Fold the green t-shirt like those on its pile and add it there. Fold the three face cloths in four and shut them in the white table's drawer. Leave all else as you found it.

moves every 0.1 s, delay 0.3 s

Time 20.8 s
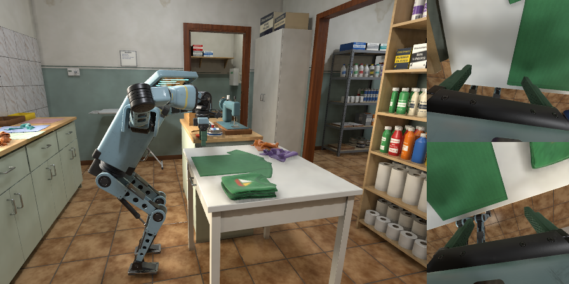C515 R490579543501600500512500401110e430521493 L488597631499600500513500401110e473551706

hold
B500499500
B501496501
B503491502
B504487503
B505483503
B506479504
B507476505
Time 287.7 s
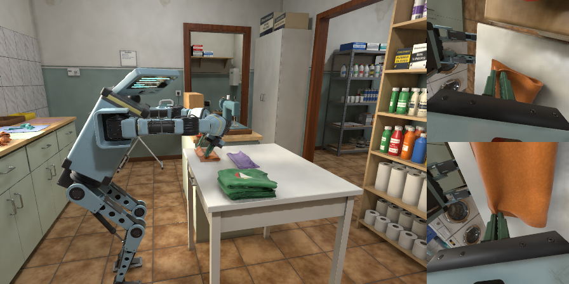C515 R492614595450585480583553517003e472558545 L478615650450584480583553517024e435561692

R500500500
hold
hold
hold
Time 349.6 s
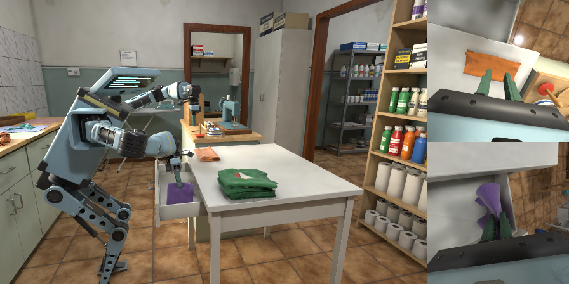C515 R464627509525583450519445418010e429562465 L472574623500600500475500597027e410525669

R498503510
R497502511499500500500
R497502513
R497502514e510499514
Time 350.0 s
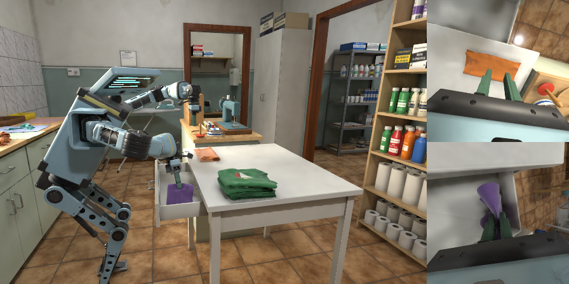C515 R463629513526583450519445419010e432564469 L472574623500600500475500597027e410525669

R497501511499500500500e508499511
R498500508
hold
R500500501
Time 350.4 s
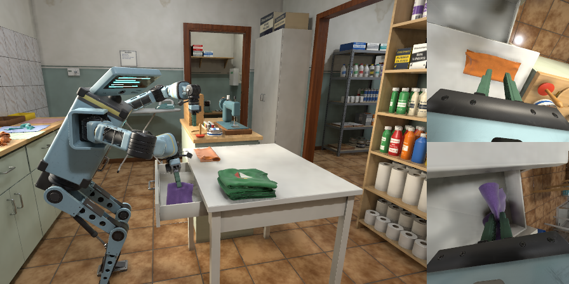C515 R462630518526582449519444419010e435564474 L472574623500600500475500597027e410525669

hold
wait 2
R500500503
R499501506500500499500
R498502509e506499510
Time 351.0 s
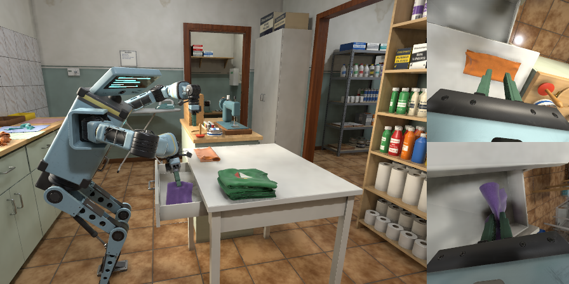C515 R462630520526582449519444420010e436564475 L472574623500600500475500597027e410525669

R497503511499500500500e508497513
R497503512499500500500e508498513
R497504512e508497514
R497505511499500499500e508497514
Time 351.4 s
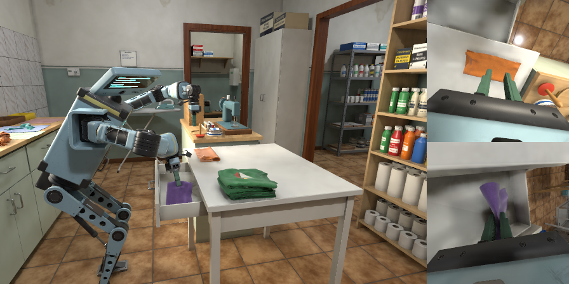C515 R461631524526582449519443420010e438564479 L472574623500600500475500597027e410525669

R497505510e507497514
R497506510e507497516
R498507510499500500500e507498516
R498508510
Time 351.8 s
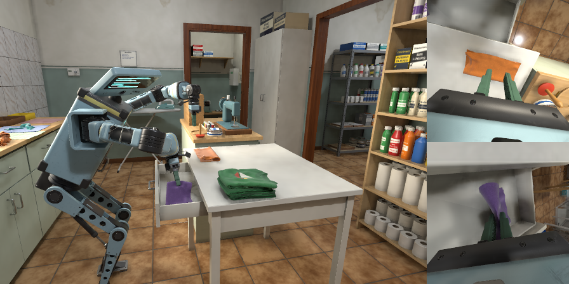C515 R460633529527581448518442420010e442563485 L472574623500600500475500597027e410525669

R498508510499500500500
R498509509
R498509508
R498510508
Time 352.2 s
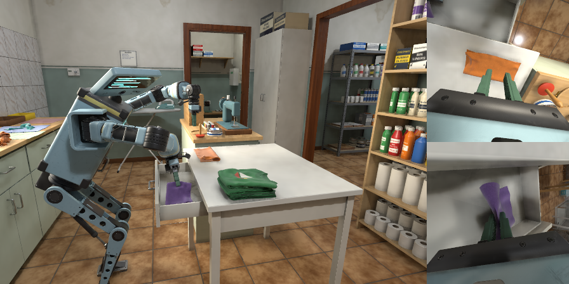C515 R459636533527580447518441421010e444564491 L472574623500600500475500597027e410526669

R498511507
R499509505
R499506503
R499503502
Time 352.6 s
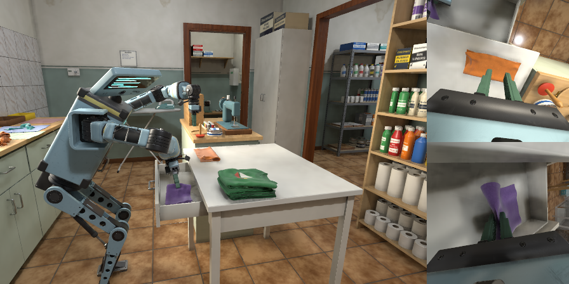C515 R458641537527580446518441421010e445567495 L472574623500600500475500597027e410526669

hold
hold
hold
R501499501500501500532
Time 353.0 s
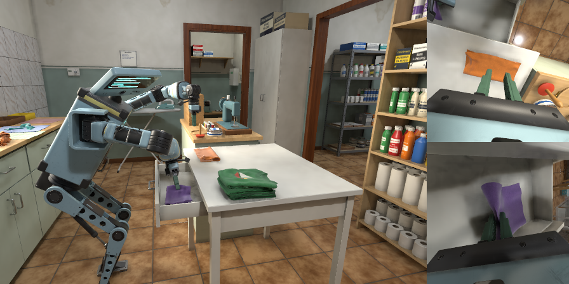C515 R458642538527580447518441421010e446568496 L472574623500600500475500597027e410526669

R501498503
hold
R500499501
hold
hold
